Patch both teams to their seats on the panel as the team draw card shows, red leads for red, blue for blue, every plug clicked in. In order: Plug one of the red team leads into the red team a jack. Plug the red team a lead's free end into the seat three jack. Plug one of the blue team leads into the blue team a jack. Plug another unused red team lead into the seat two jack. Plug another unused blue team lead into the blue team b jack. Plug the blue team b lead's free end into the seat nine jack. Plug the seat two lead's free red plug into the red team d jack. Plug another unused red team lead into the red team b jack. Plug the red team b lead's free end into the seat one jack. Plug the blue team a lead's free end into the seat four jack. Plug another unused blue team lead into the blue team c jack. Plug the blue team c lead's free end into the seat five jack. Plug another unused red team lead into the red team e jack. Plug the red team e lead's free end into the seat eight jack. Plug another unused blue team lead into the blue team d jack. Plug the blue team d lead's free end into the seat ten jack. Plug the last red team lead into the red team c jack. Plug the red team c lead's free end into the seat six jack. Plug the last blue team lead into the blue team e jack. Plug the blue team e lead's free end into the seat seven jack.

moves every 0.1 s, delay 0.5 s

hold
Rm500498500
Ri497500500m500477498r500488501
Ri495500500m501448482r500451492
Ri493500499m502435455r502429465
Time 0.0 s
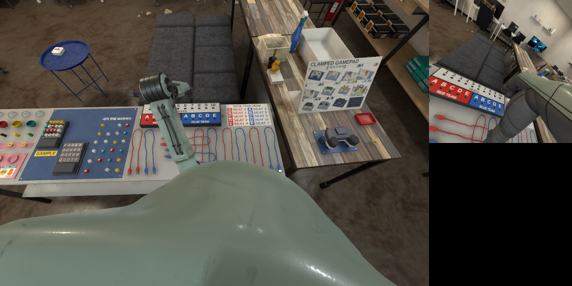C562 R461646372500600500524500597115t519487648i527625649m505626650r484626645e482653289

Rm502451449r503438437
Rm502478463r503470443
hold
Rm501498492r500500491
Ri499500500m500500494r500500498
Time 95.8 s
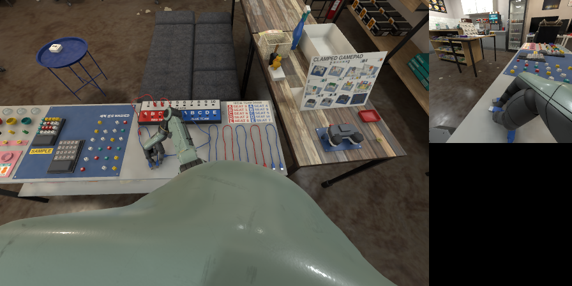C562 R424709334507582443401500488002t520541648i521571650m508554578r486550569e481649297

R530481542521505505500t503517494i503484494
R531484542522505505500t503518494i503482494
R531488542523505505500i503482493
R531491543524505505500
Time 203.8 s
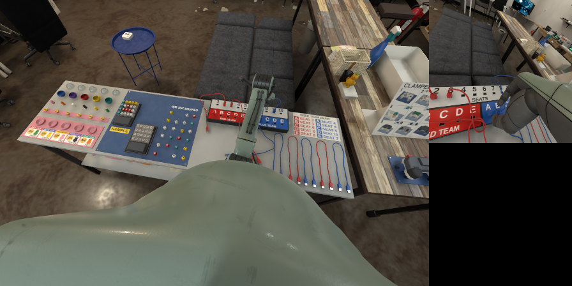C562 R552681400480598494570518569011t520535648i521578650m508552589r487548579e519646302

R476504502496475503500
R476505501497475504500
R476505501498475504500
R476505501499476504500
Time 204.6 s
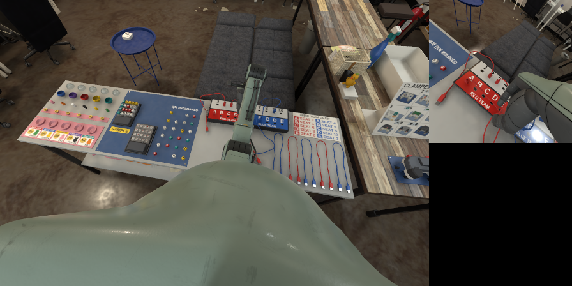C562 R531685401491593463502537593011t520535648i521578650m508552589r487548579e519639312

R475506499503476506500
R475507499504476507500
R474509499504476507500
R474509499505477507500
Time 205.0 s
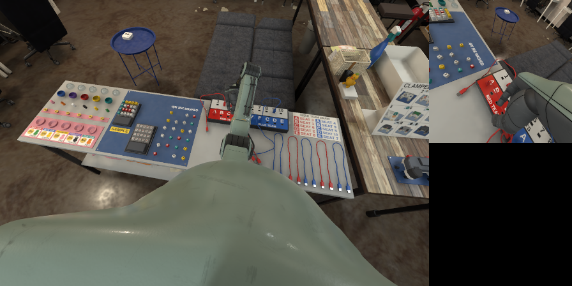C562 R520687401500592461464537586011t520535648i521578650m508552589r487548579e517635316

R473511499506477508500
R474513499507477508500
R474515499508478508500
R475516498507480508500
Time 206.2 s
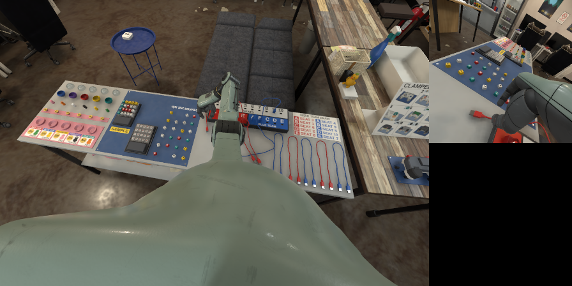C562 R487703401500599488401502515011t520535648i521578650m508552589r487548579e509627325

hold
R503505492501500499500
R507510484501500498500
R509515480501500497500
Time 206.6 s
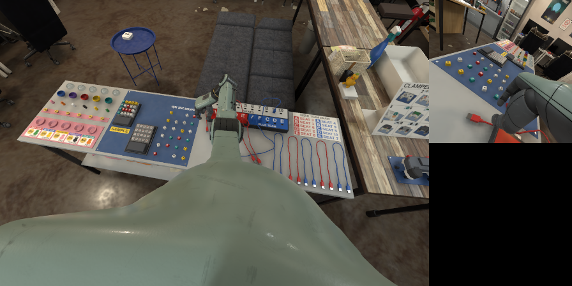C562 R484705401499599489401500511011t520535648i521578650m508552589r487548579e508626326

R509517482502500497500
R505519487501500498500
R502518494501500498500
R500515499
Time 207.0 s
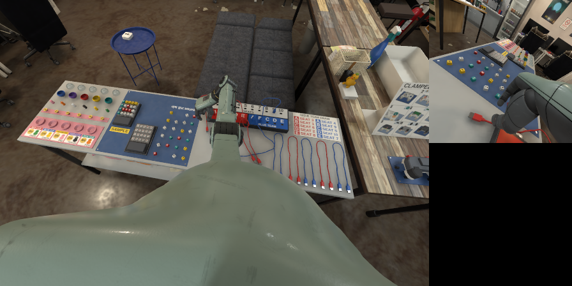C562 R485707398500600490401501511011t520535648i521578650m508552589r487548579e508628324

R500511500
R500505500
hold
hold
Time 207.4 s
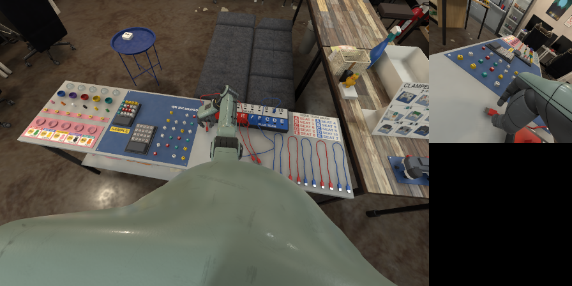C562 R488714392504600492401504511011t520535648i521578650m508552589r487548579e508637315

Rt500502501i500496500
Rt500504501i500494500
Rt500504500i500494500
Rt500506500i501494500
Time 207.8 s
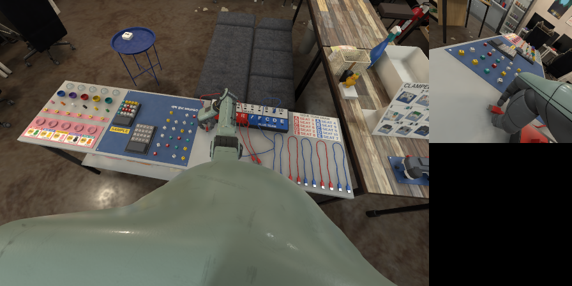C562 R488718392504600493401505511011t520535648i521578650m508552589r487548579e508637316

Rt500506500i501494500
Rt500502500
Rt500505498i501494498m500500499
Rt501510496i502489496m500500496r500500497
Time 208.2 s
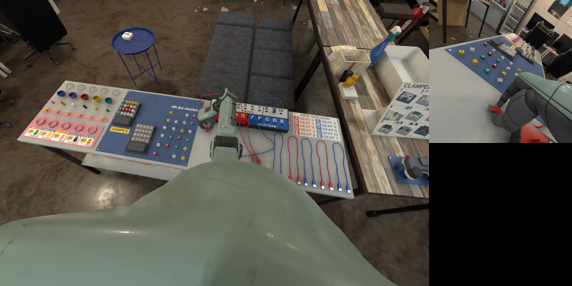C562 R488718392504600493401505511007t520537649i521573651m508552589r487548579e508637315

Rt501515495i502486494r500500496
Rm500500496
Rt501515496i502486495m500500496r500500496
Rm500500496
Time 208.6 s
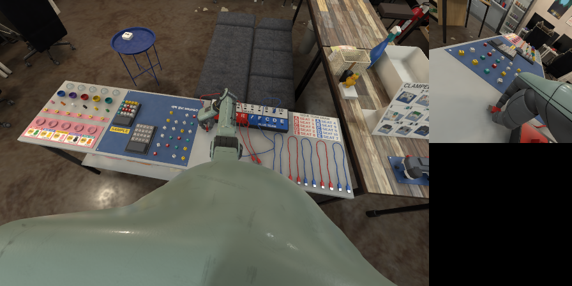C562 R488718392504600493401505511003t520540650i522570651m508552589r487548579e508637315

Rm500500496r500500497
Rm500500496r500501497
hold
Rm500500497r500501497
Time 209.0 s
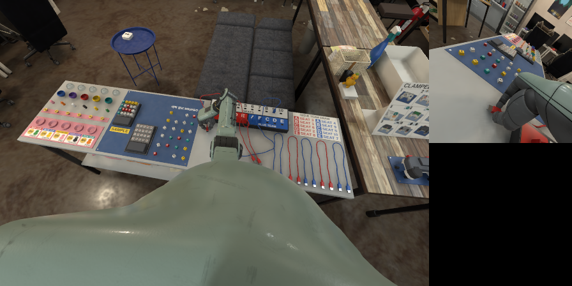C562 R488718392504600493401505511001t520541649i522569650m508553584r487548575e508637315

Rm500501497r500501497
R500496500500501500500
R500489500500503500500
R500483498500506500500m500501499r500502499
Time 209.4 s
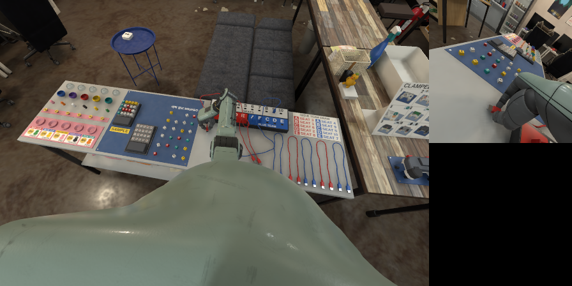C562 R488718392504600493401505511001t520541649i521569650m508553579r487549571e508637315

R499479495500510500500
R498479492500513500500
R496485485499516500500
R494492479499517500500
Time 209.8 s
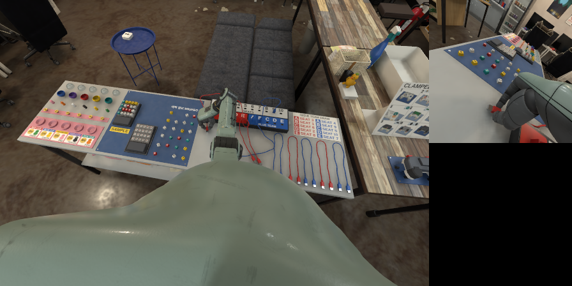C562 R488717392504600493401505512001t520541649i521569650m508554577r487550568e508638315

R493496475500518500500
R493499471500521500500
R492503469500523500500
R492509471500522500500
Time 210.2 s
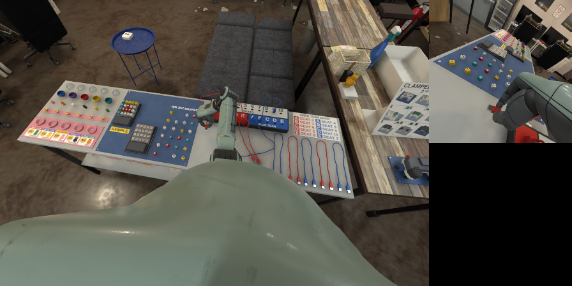C562 R487708389503600492404505529002t519541649i521569650m508555576r487552568e507645306

R493515476500519501500
R496521486500515501500
R499522495499510500500
R500518499499505499500
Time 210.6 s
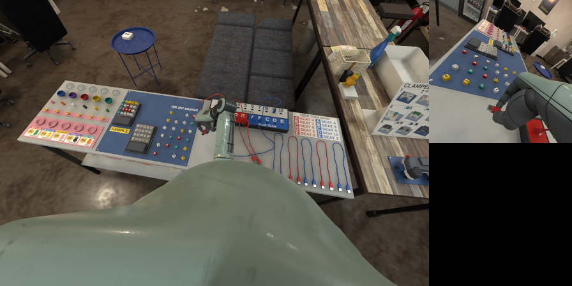C562 R484706378501600491418505557002t519541649i521569650m508555576r487552568e505655287

R500512500500502500500
R500506499
hold
Rt503514496
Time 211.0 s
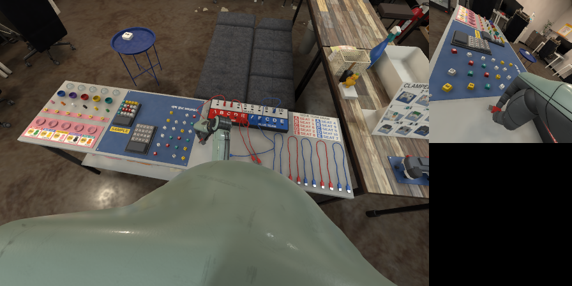C562 R482713369498600492436505576002t519541649i521569650m508555576r487552568e502661269

hold
Rt501508497i501491497
Rt499502500i500498500
Rt499500500i500501500
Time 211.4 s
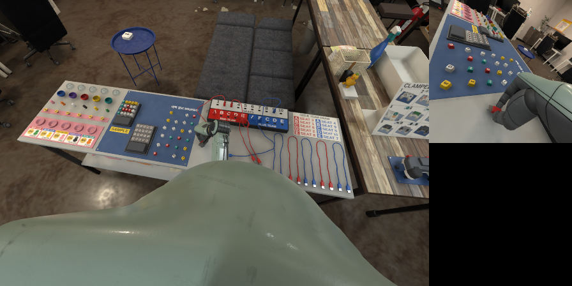C562 R482718369497600491438505578002t519541649i521569650m508555576r487552568e502662267

Rt500499500
Ri500501500
Rt501499500i500501500
Rt500496500i499504500
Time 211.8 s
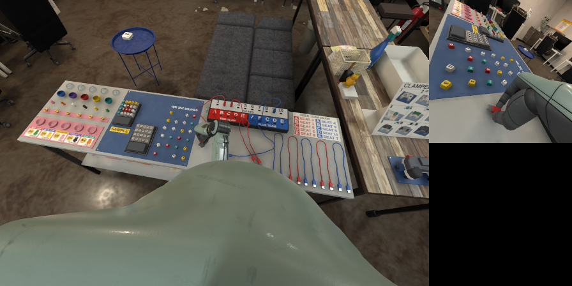C562 R482718369497600491438505578002t520541649i521570650m508555576r487552568e502662267

Rt500494500i499507499m500501504r500498505
Ri499506499m500498508r500497508
Rt500499500i499503500m500496508r500497508
Rm500498507r500499506
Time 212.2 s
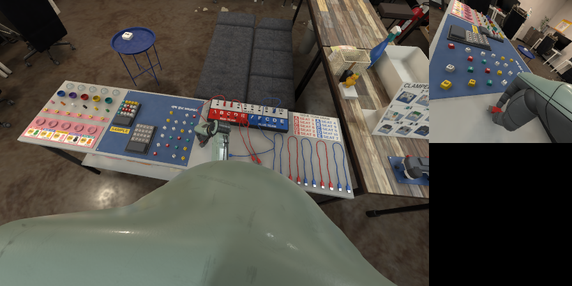C562 R482718369497600491438505578005t519539649i521572651m508555576r487552568e502662267

Ri500499500m499501504r500499504
Rm499502504r500500503
R500499501m500500503r500500502
R500496501m500500502
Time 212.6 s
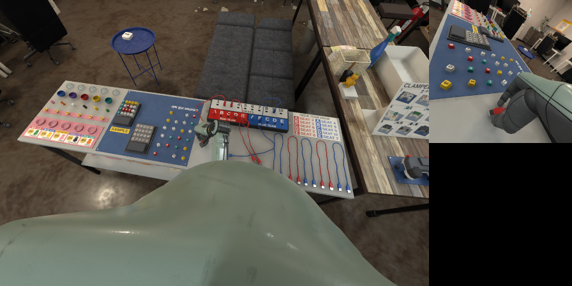C562 R482718369497600491438505578013t519534649i520578650m508554581r487549573e502662267

R500492500m500500502
R500488499m500500501
R500484500
R500484500
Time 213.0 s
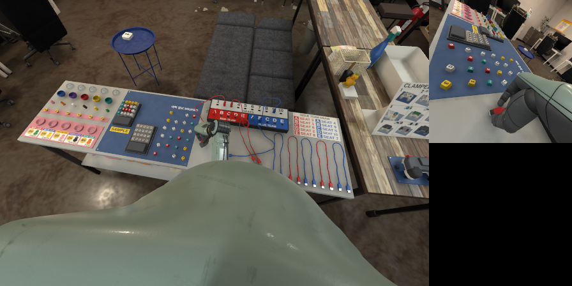C562 R482718369497600491438505578012t519535649i521578650m508553587r487548579e502662267

R500491500
hold
hold
R499490505499494501500
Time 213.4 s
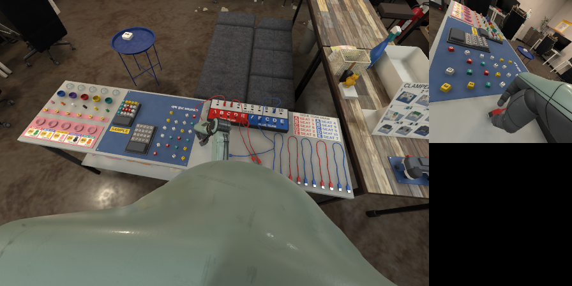C562 R482714369497600491438505578011t519535649i521577650m508553589r487549579e502662267

R499479509498487502500
R498477512497482503500
R498480512496478504500
R498482513496476504500
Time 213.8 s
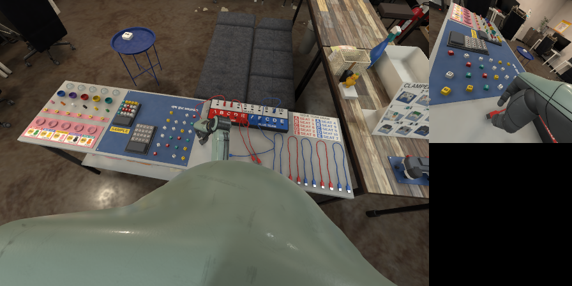C562 R482710369497600491438505578011t519535649i521577650m508552589r487549579e502662268

R498483515496475504500
R497485517495476504500
R496487519495477504500
R496489521497481503500
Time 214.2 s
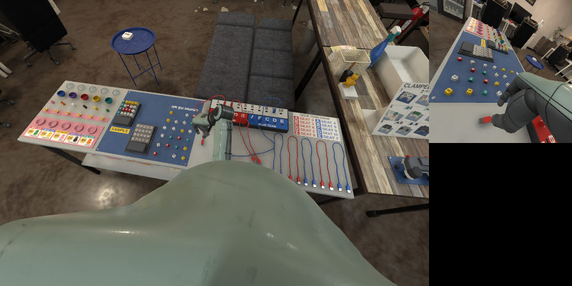C562 R481702373496599488423505563011t519535649i521577650m508552589r487549579e503659278

R496491523498485503500
R497495515498491502500
R499498505
R500500500
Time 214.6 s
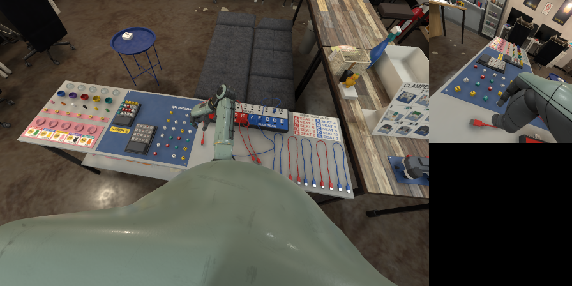C562 R480695379497598480404503530011t519535649i521577650m508552589r487549579e505650299

hold
hold
R500504500e500506498
R500511500e500513499
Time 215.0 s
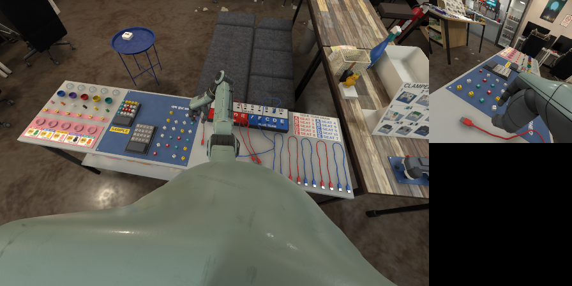C562 R478692386497597475401500510011t519535649i521577650m508552589r487549579e506636316

R500517499e500518499
R500517500e500517499
R500512500e500512500
hold
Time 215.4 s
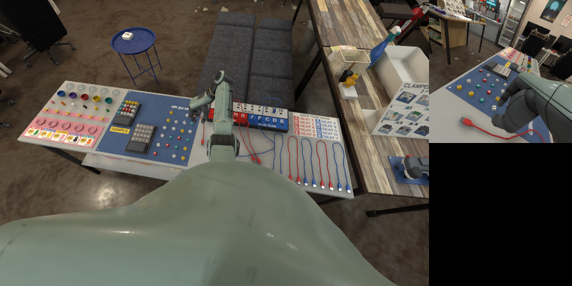C562 R478692387497597476401500511011t519535649i521577650m508552589r487549579e506636317

hold
hold
R500500500
hold
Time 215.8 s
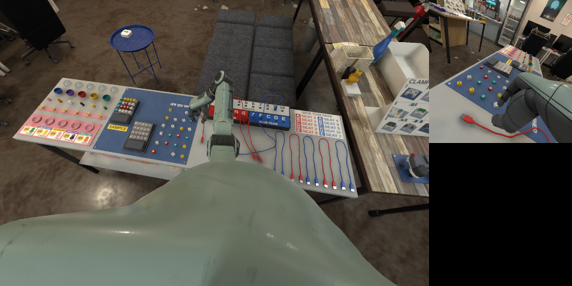C562 R478692386497597476401500511011t519535649i521577650m508552589r487549579e506636316

R501502497499500500500
R503508490497500500500
R505514483494501501500
R506518479491501501500
R506520478489501501500
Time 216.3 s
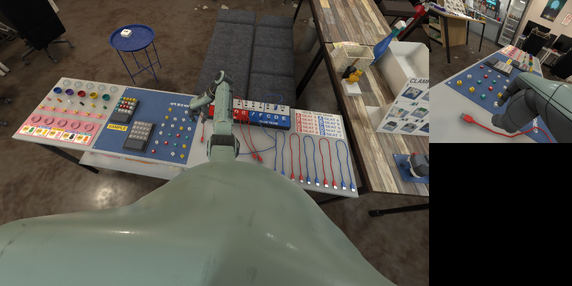C562 R478692387497597476401500511011t519535649i521577650m508552589r487549579e506636317

R506522479489501501500
R505522483491501501500
R503520490494500501500
R501517496497500500500
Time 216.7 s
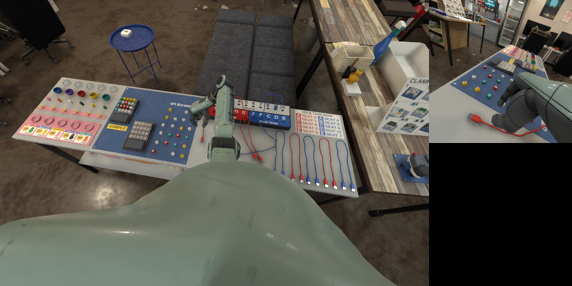C562 R480696381496595469401500512011t519535649i521577650m508552589r487549579e506638315

R500513499
R500509500
R500504500
hold
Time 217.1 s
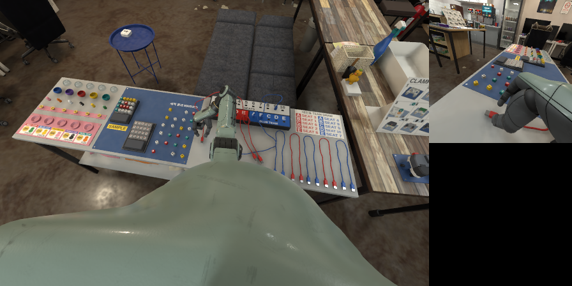C562 R482706372494589455401500513011t519535649i521577650m508552589r487549579e508638315

hold
Rt500502500
Rt500505500i501496500
hold
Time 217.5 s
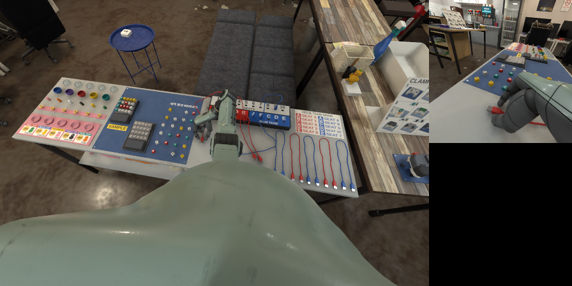C562 R482711371494588454401500513011t520535649i521577650m508552589r487549579e508635317

Rt499506499i500496500
Rt499506499i500496500
R500501500i500496500
Rt499504500i501495500
Rt499503499i500497499
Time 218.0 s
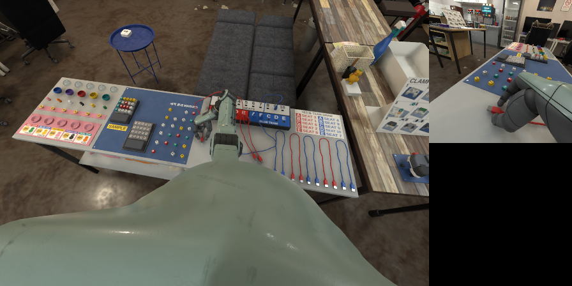C562 R482711371494589454401500513008t520537649i521576650m508552589r487549579e508636317

Rt499508497i501492497m500500497r500500497
Rt500513495i502487495m500499496r500500496
hold
Rt500513496m500500496r500500497
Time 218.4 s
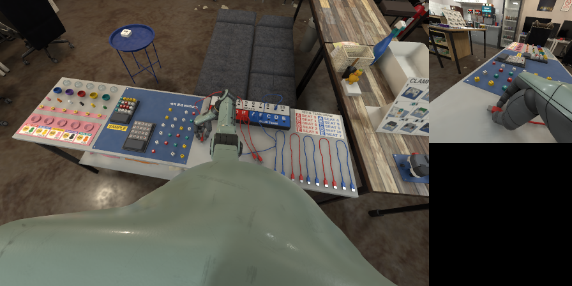C562 R482711371494589454401500513002t521541649i521572650m508552589r487549579e508636317

Rt500509497i501491497m500500496r500500497
Rt500505499i501495499m500500496r500500497
Rm500500496r500501497
Rm500500496r500501497
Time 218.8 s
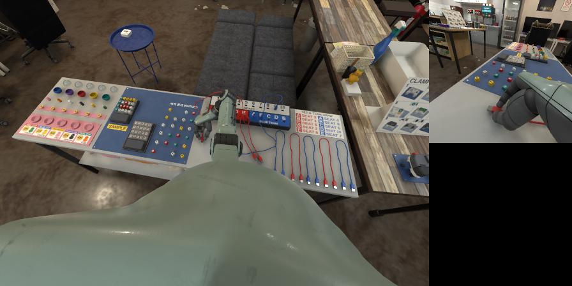C562 R482711371494589454401500513000t520542648i521570650m508552587r487549576e508636317

Rt500507499i501493498r500501497
R500500500m500501497r500501497
R500493500t500508498i501492497
R500484500m500501498r500501498
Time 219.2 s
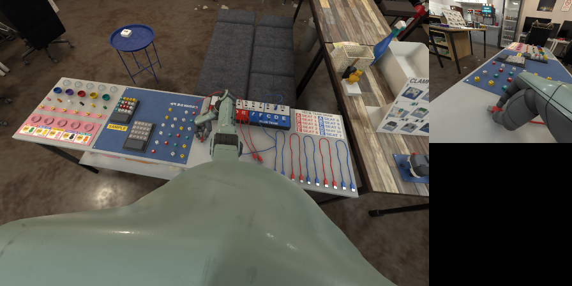C562 R482711371494589454401500513001t520542648i521571650m508552582r487549573e508636317

R501478500502500500500m500501498r500501499
R503475500506501500500t501508497
R504474501508501500500t501510497i501490497
R511473505511502501500t502512496i502488496
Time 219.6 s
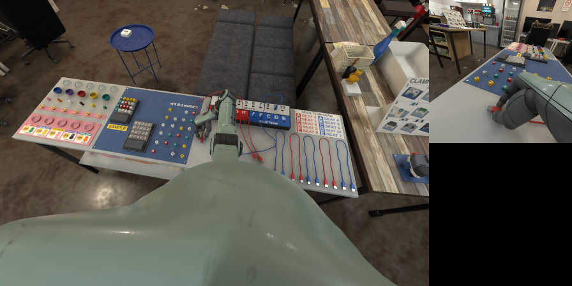C562 R482710371494589454401500513001t520542649i522571650m508553578r487550569e508636316

R520472511515502501500t502514495i503486495
R527473515518503500500t502516495i503484495
R532477518522503500500t502517494i503482494
R536482520524504500500
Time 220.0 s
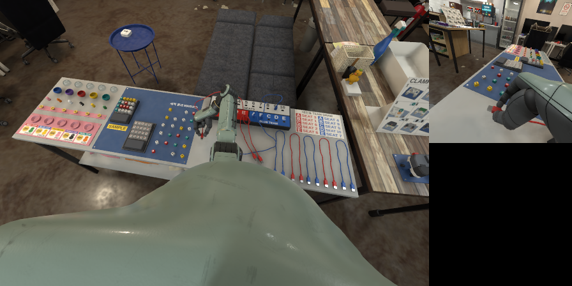C562 R483701372494591460401500514001t520542648i521571650m508554576r487551568e508641311

R537486520525504500500
R537488521525504500500
R537492521525504499500
R537496522525504499500
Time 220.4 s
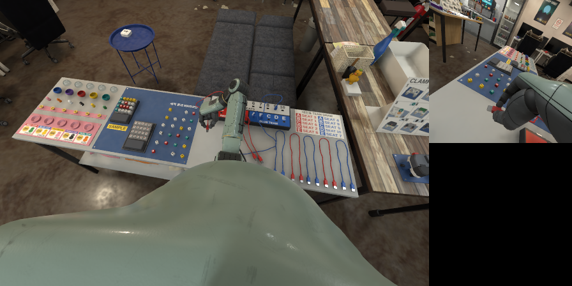C562 R492689378493599485402495517000t520543648i522571650m508554576r487551568e511646304

R538500523524503500500
R538504523521503500500
R534507521517503499500
R526509517514503499500
